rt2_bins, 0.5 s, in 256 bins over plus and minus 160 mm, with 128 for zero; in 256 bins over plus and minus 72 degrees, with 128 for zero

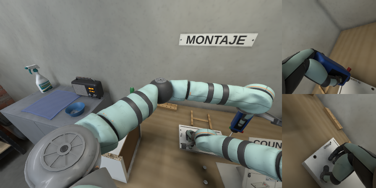R 489 157 18, 0 0 -100, 76 65 0, 9, tips 14 24 90, 15 55 91, 5 37 62. L 620 21 204, 5 0 -100, -100 -2 -5, 37, tips 18 -13 104, 17 -64 105, 3 -60 105. Base. Head 47 32. Camera 79 66 591, 55 62 -57, 73 -68 -4

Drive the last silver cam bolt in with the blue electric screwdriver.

0 129 127 137 128 128 128 226 128 128 128 128 128 128 128 128 128 129 128 138 128 128 128 185 128 128 128 128 128 128 128 128 128 128 128 128 128 128
